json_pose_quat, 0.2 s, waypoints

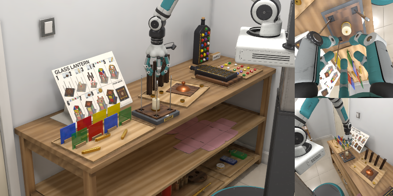R 553 -55 233, 0 -1 -100, 20 98 -1, 46, tips 0 -31 146, 30 -9 146, 18 25 146, -18 26 146, -29 -9 146. Base. Camera 100 2000 988, 22 -89 -39, -97 -24 1
{"arm": {"position": [0.553, -0.055, 0.233], "rotation": [0.002, 0.099, 0.995, -0.004], "gripper": 0.046, "thumb": [0.000, -0.031, 0.146], "index": [0.030, -0.009, 0.146], "middle": [0.018, 0.025, 0.146], "ring": [-0.018, 0.026, 0.146], "little": [-0.029, -0.009, 0.146]}, "base": [0.000, 0.000, 0.000]}

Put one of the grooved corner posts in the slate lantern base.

{"arm": {"position": [0.567, -0.092, 0.250], "rotation": [0.000, 0.103, 0.995, -0.014], "thumb": [0.000, -0.030, 0.146], "index": [0.030, -0.009, 0.147], "ring": [-0.018, 0.025, 0.146], "little": [-0.030, -0.010, 0.147]}}
